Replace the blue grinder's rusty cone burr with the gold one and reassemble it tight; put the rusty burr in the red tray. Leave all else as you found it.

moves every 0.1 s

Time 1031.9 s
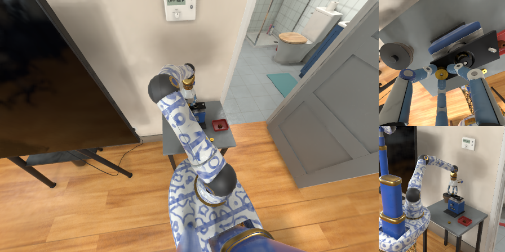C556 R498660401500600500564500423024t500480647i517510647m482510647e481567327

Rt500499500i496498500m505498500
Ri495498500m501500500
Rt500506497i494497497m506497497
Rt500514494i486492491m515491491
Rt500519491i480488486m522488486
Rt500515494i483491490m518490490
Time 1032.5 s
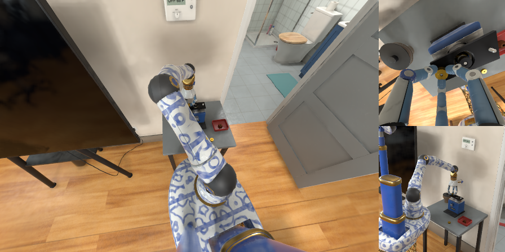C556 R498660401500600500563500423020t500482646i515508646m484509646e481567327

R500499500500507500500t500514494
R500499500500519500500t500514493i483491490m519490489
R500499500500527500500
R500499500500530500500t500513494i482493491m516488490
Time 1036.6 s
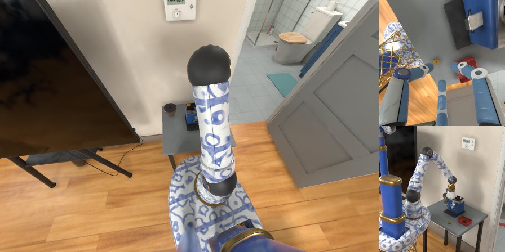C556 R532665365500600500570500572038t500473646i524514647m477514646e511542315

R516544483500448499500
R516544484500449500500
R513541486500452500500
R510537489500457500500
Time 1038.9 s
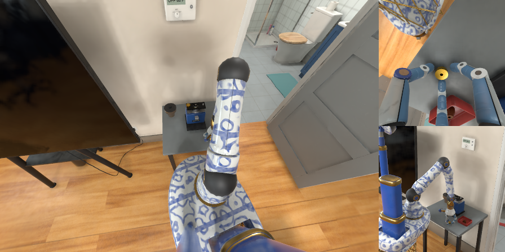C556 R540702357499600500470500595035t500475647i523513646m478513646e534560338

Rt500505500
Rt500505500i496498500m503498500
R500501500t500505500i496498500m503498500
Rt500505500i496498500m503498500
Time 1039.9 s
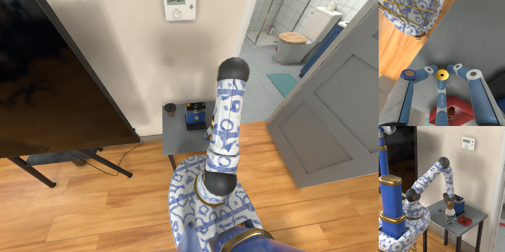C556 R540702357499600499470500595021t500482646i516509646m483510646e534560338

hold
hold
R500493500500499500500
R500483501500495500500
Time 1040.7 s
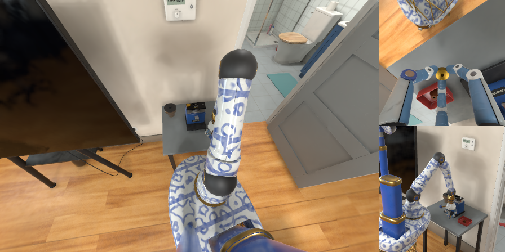C556 R540685359500600500435499576020t500483646i516509646m483510646e532548326

R493449522499452500500
R493449524500452500500
R492451527500451501500e501488480
R490455530500451501500e501493488
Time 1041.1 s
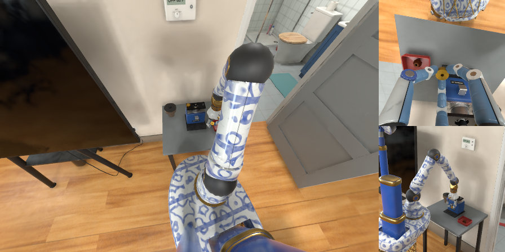C556 R537664369500600500401500515020t500483646i516509646m483510646e532540314

R487464538500450500500e504501502
R485474545500450500500
R483484551500451500500
R482490552500452500500
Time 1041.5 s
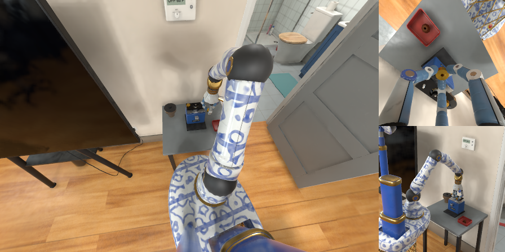C556 R530652386500600499416499446020t500483646i516509646m483510646e534544319

R483496548500454501500
R485501541501458501500
R491506527501468501500
R495509514501479500500
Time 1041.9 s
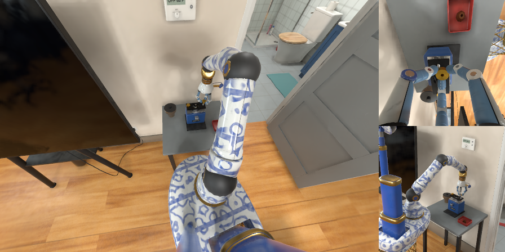C556 R524652403500600499461499408020t500483646i516509646m483510646e537554331

R498507505501489500500
R499503501
R500501500
R500500500501500500500
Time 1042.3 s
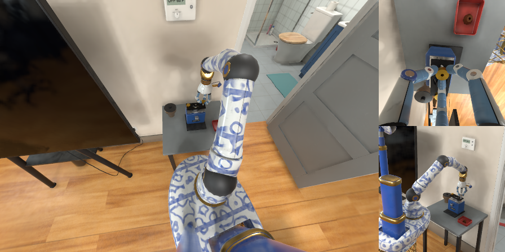C556 R524654404500600499470499405020t500483646i516509646m483510646e537555333

hold
hold
hold
R500503500
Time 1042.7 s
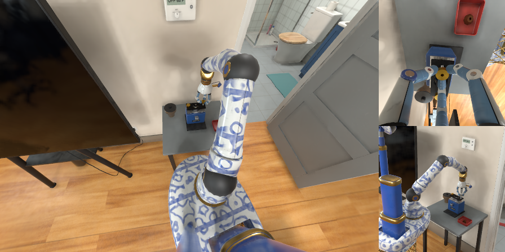C556 R524654404500600500470500405020t500483646i516509646m483510646e537555332

R500505500
R500507500
R500507500
R500506500
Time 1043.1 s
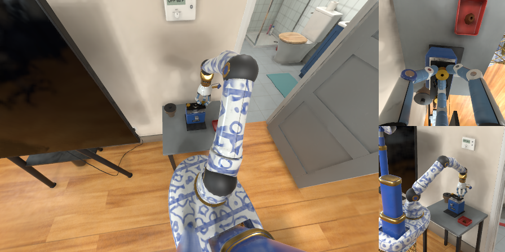C556 R524657404500600500470500405020t500483646i516509646m483510646e537556333

R500505500
R500505500
R500505500
hold
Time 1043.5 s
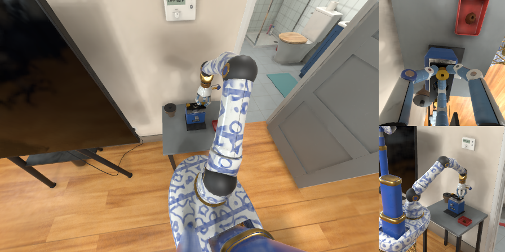C556 R524659405500600500470500405020t500483646i516509646m483510646e537557334

hold
R500501500501524500500
R500500500501547500500
R500500500500556500500
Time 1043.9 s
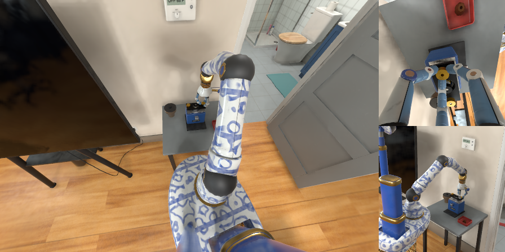C556 R524659405500600501433500426020t500483646i517509646m484510646e535556334

R500501500500557501500
R500500500500558501500
R500500500500557500500
R499500500499557500500
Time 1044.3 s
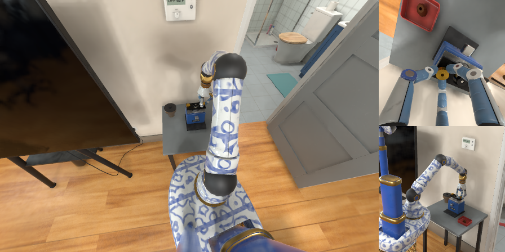C556 R524659404500600500400500500020t500483646i517508646m484510646e529555334

R499500500500557500500
R499500500500557500500
R499500500500557500500
R499500501500557500500i486495493m510493494
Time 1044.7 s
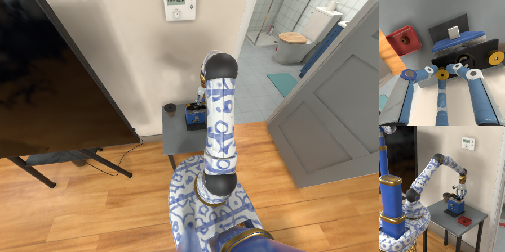C556 R524659404500600500433500574020t500483646i517508646m484510646e523555334

R500500501500557500500
R499500501500557500500e482503500
R500500501500557500500
R500500501500557500500
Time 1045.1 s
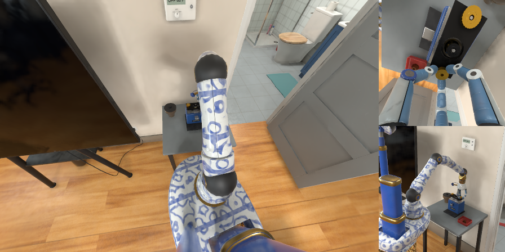C556 R524659404500600500499500600020t500482646i516509646m483509645e516556334

R500500501500557500500
R500500501500557500500
R500500501500557500500
R500500501500557500500
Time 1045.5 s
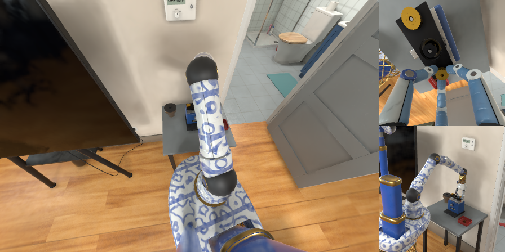C556 R524659404499600500580501560020t500483646i516509646m483509645e510557334

R500500500500557499500
R501500500500557499500
R501500500500557500500
R501500500500557500500i488493494
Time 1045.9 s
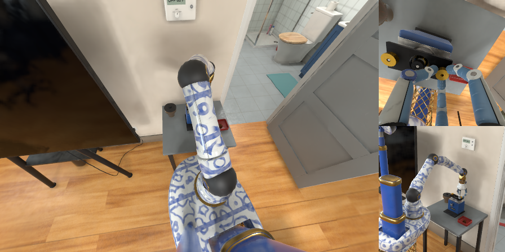C556 R524659404499600500598501481020t500483646i516509646m483509645e504560334

R501499500500557500500e481509501
R501499500500557499500
R500500500500557499500
R501499500500557500500
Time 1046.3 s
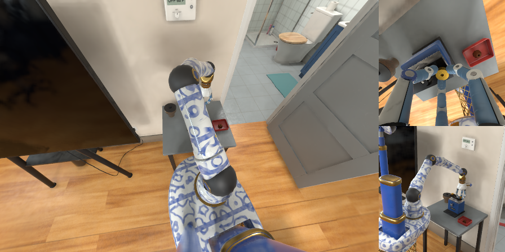C556 R524659404500600501552501414020t500483646i516509646m483509645e496564334

R501500500500557500500t500508496i491495495m509496496
R500500499499557500500t500503499i497498499m503498499
R500499499499553500500t500499500i501500500m499500500
R500499500500534500500t500499500i501501500
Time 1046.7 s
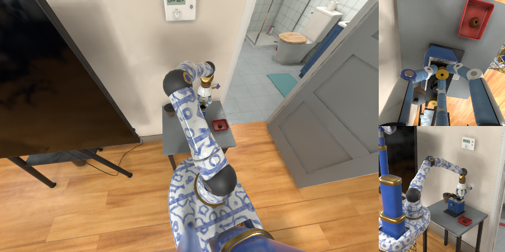C556 R524659404500600500477500403023t500481647i518509646m482510646e491568335

R500500500500513500500t500498500i501501500m498501500
Rt500498500i501502500m498501500
Rt500493500i504503500m495503500
Rt500493500i505504500
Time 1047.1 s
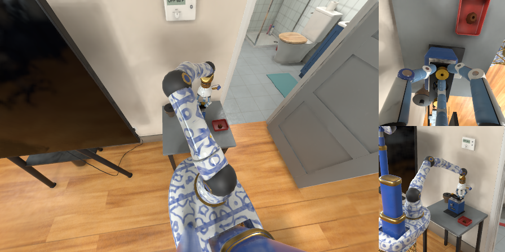C556 R524659404499600500472500404031t500476647i520511646m479512646e490569335

R500500500500498500500m496502501
R500500500500481500500
R500500500500459500500m499501501
R501499500500447500500
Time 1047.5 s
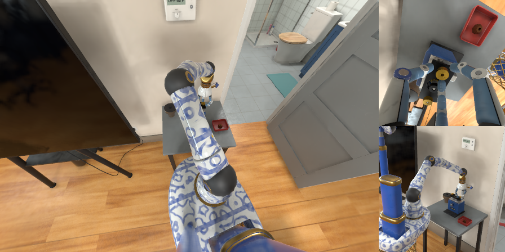C556 R524659404500600500510500401038t500473647i523514646m476513647e492567335

R501499499500443500500
R500499499501443500500
R499500500501443500500e511491498
R500500500500443500500
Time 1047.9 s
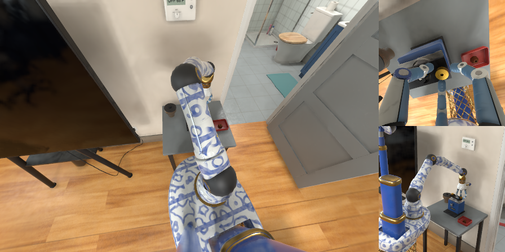C556 R523659404500600500581500441038t500473647i523514646m476514647e498563334

R500500500500443500500
R501499500500443500500
R500499500500443500500
R500500500500443500500
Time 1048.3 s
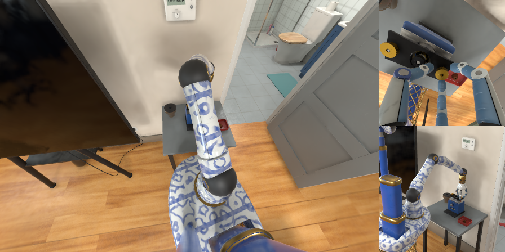C556 R524659404500600500598500520038t500473647i523514646m476514647e504559334

R500500500500443500500
R500500500500443501500
R500499500500443501500
R501499500500444500500
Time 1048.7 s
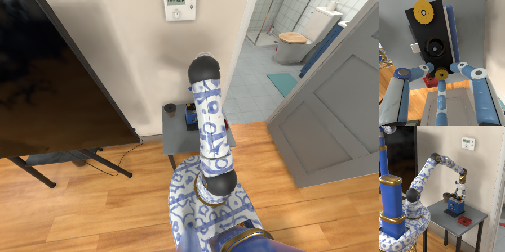C556 R524659404499600500551500586038t500473647i523514646m476514647e511557334

R500500500500444500500
R500500500500443500500
R500499500500443500500
R500499500500443500500e512499500
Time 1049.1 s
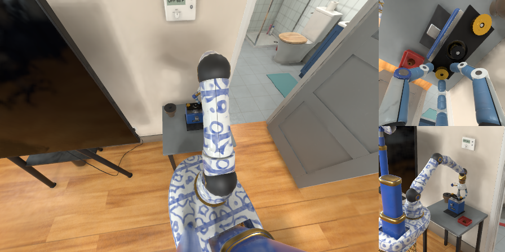C556 R524659404500600500470500595038t500473647i523514646m476514647e518555334

R500500500500443500500
R500500500500443500500
R500500500500444500500
R500500500500443500500
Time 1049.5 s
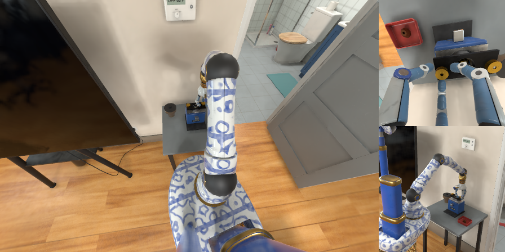C556 R524659404500600500409500542038t500473647i523514646m476514647e523555334

R500500500500443500500
R500499500500443500500
R500499500500443500500t500502500i499499500m502499500
R500500500500444500500t500508500i494497500m507496500
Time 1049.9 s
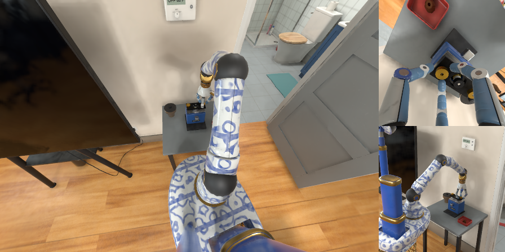C556 R524659404500600500408500461037t500474647i523513646m477513647e530555334

R500500500500445500500t500509500i493496500m507496500
R500500500500462500500t500504499i495497499m505497498
R500500499500484500500t500501500i500499500m502499500
Rt500502500i500499500m502499500
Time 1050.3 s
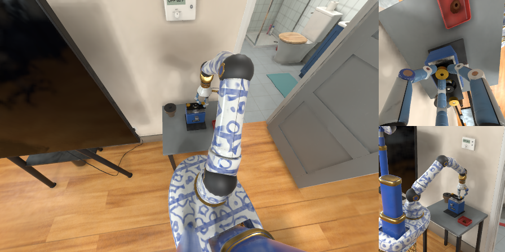C556 R524659404500600500434500425025t500480646i519511646m483510646e534556334

Rt500505498i495497498m505497498
R501500500500502500500t500508497i491495496m509495496
R500500500500519500500t500508497i490494496m510494495
R500500500500541500500
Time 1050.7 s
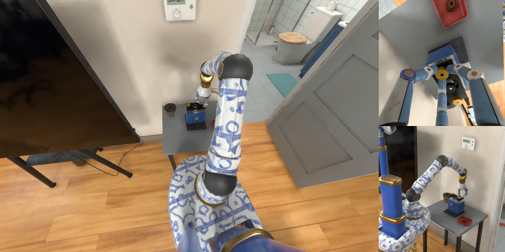C556 R524659404500600500427500432021t500482646i517510646m484510646e533556334

R500499500500554500500t500508497i491495496m510493495
R500499500500557500500t500509496i489494495m511492494
R500500500500557500500t500510495i488494494m511491493
R500500500500557500500
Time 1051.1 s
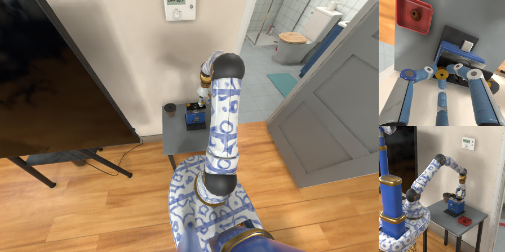C556 R524659404500600500400500506021t500482646i517509646m485510646e528555334

R500499500500557500500
R500499500500557500500e482500500
R500499500500557500500
R500499500500557500500
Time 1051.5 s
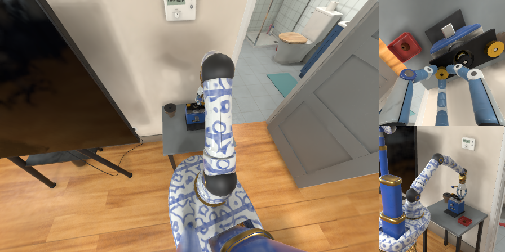C556 R524659404500600500438500578020t500482646i516509646m485509646e521555334

R500500500500557500500
R500500500500557500500
R500499500500557500500
R500499499500557500500
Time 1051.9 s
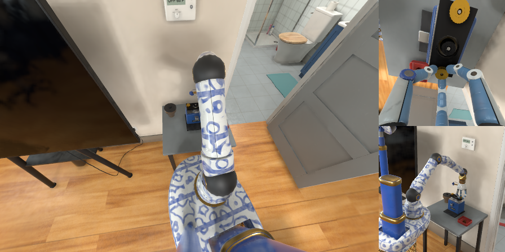C556 R524659404500600500526500596020t500482646i516509646m485509646e515556334

R500500500500557500500
R500500500500557500500
R499499500500557500500
R499499500500556500500
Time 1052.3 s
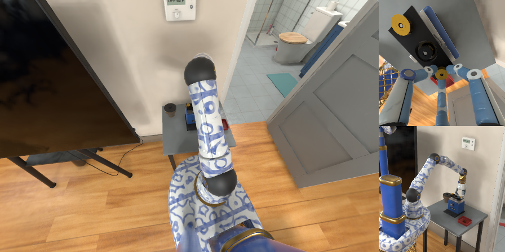C556 R524659404499600500589501545020t500482646i516510646m484509646e508558334

R500500500500556500500
R500500500500557500500e481508501
R500499500500557500500m511491494
R500499500500557499500
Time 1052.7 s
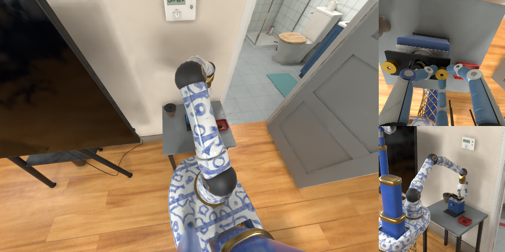C556 R524660404499600500594501465020t500482646i516510646m484509646e501561334

R500500500500557499500
R500500500500557500500
R500499500500557500500
R500499500499557500500t500509497i491494496m509492495
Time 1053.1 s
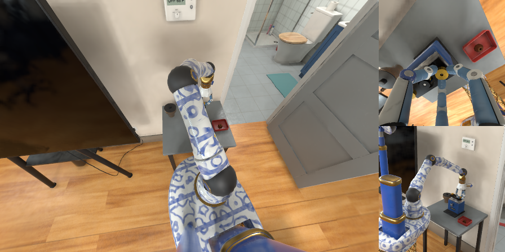C556 R524660404500600500546501411020t500482646i516510646m484509646e495565334

R500500500500557500500t500504498i496497498m504497498
R500500500500556500500t500499500i500501500m499500500
R500499500500538500500i501501500m499500500
R500500500500516500500t500498500i501501500m498500500
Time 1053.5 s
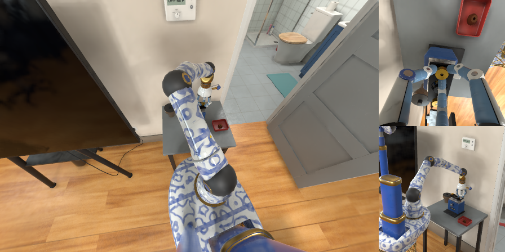C556 R524660404500600501473500404024t500480646i518511646m483511646e491569335

R500500500t500498500i502501500m498500500
Rt500495500i504502500m496502500
Rt500494500i505503500m495503500
Rm495503500
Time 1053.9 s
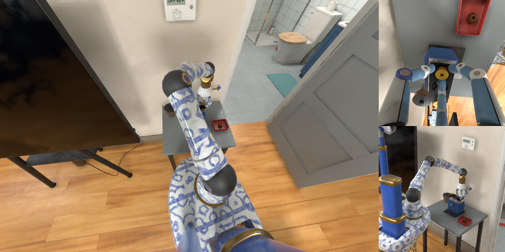C556 R524660404500600501472501404034t500475646i521513646m479512646e490569335

R500500500500483500500t500497500
R500500500500461500500
R500499500500447500500i501500500e511492499
R500499500500443500500
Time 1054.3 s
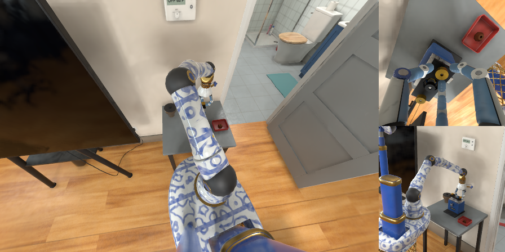C556 R523659404499600500529501404038t500473646i523514646m476514646e493566335

R500500500500443500500
R501500500500443500500
R500499500500443500500
R500499500500443500500
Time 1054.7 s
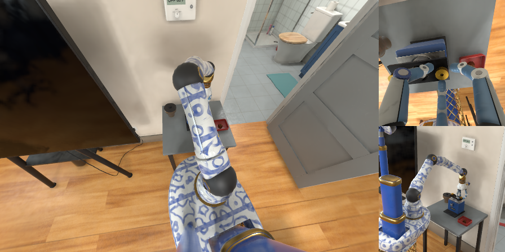C556 R524659404500600500590500457038t500473646i524513646m476514646e499562334

R500500500501443500500
R500500500500443500500
R500499500500443500500
R500499500500443500500
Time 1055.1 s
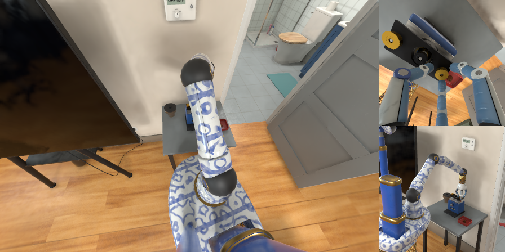C556 R524659404500600500596500529038t500473646i524513646m476514646e506559334

R500500500500444501500
R500500500500444500500e513496500
R501500500500443500500
R500500499500443500500
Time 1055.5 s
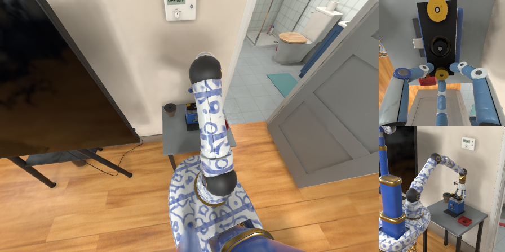C556 R524659404500600500534500594038t500473646i524513646m476514646e512557334

R500499500500443500500
R500499500500443500500
R500500500500443500500
R500500500500443500500
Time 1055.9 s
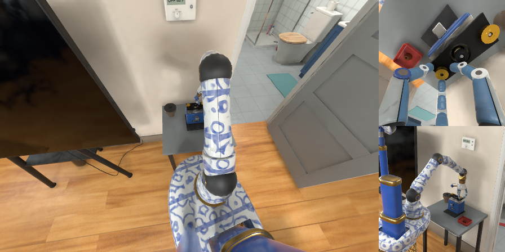C556 R524659404500600501453499588038t500473646i524513646m476514646e519555333

R500500500500443500500
R500499500500444500500
R500499500500443500500
R500500500500443500500
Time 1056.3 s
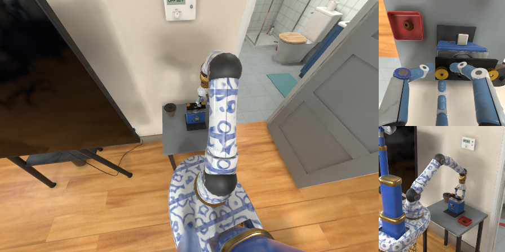C556 R524659404500600500406500534038t500473646i524513646m476514646e525555333

R500500500500443500500
R500500500500443500500e511501501
R500500500500443500500t500506500i495497500m505497500
R500500500500444500500t500511500i491495500m510494500
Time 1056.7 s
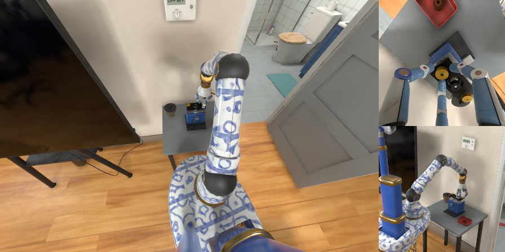C556 R524659404500600500417500444033t500476646i522512646m478513646e531555334

R500499500500460500500t500504500i498499500m503498500
R500499500500482500500t500504499i494497498m506497498
R500500500t500507496i490494495m509495495
Rt500507497i490494496m509495496
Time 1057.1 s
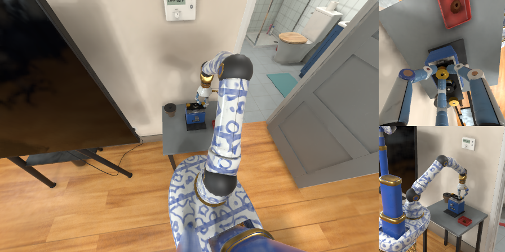C556 R524659404500600500434500425022t500481645i517510645m484509645e534556334

R500500499500502500500
R500500500500517500500t500506498
R500500500500539500500
R500500500500553500500m508495497
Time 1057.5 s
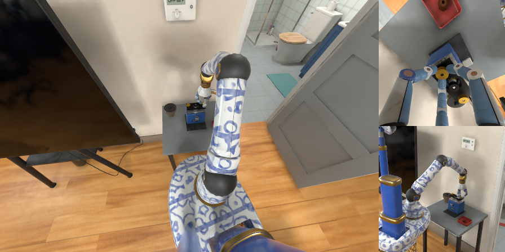C556 R524659404499600500411500454021t500481646i517509646m484509645e532556334

R500500500500557500500t500507497i489496496m509494496
R500500500500557500500t500509497i488495495m510493495
R500500500500557500500t500509496i487495494m511493494
R500500500500557500500
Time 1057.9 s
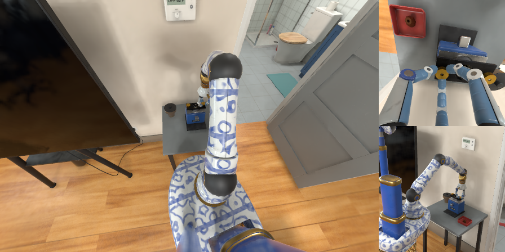C556 R524659404499600500403499525021t500482646i517509646m484509645e526555334

R500500500500557500500
R500500500500557500500
R500500500500557500500
R500500500500557500500
